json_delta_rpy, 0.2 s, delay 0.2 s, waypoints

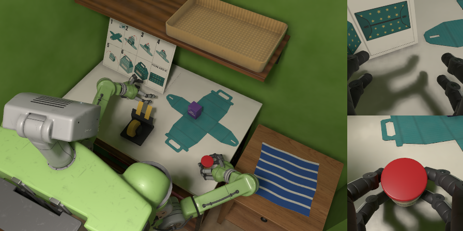R 433 -270 43, 35 71 -62, 90 -44 0, 46, tips 18 -32 146, 18 30 146, -18 30 146, -18 -31 146. L 667 174 58, 66 -38 -64, -50 -87 0, 100, tips 18 58 146, 18 -58 147, -18 -58 147, -18 58 147. Base. Camera -136 -387 1232, 51 25 -82, 44 -90 -1

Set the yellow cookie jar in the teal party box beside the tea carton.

{"right": {"position": {"x": 27.0, "y": 13.1, "z": 30.0}, "rotation": {"roll": 0.0, "pitch": 0.1, "yaw": 0.2}, "grip": 0.23, "thumb": {"thumb_x": 0.0, "thumb_y": 8.5, "thumb_z": -1.9}, "index": {"index_x": 0.0, "index_y": -13.6, "index_z": -3.2}, "middle": {"middle_x": 0.0, "middle_y": -13.4, "middle_z": -3.2}, "ring": {"ring_x": 0.0, "ring_y": 13.6, "ring_z": -3.4}}, "left": {"position": {"x": 0.1, "y": 0.4, "z": 0.1}, "rotation": {"roll": 0.6, "pitch": 0.3, "yaw": 0.2}, "thumb": {"thumb_x": 0.0, "thumb_y": -0.3, "thumb_z": 0.8}, "index": {"index_x": 0.0, "index_y": -0.4, "index_z": -0.8}, "middle": {"middle_x": 0.0, "middle_y": -0.4, "middle_z": -0.8}, "ring": {"ring_x": 0.0, "ring_y": 0.4, "ring_z": -0.8}}, "base": {"forward": -0.3, "left": 0.0, "turn_left": 0.0}}
